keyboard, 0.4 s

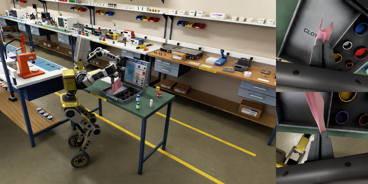R -225 852 1918, 0 100 1, 94 0 -33, 2. L -164 852 2092, -1 100 0, 94 0 -34, 2. Base. Camera 1019, 2 44 90, 100 -5 0

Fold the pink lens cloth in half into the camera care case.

R> d21 w7 e12 x2 L> d55 s10 e12 x1
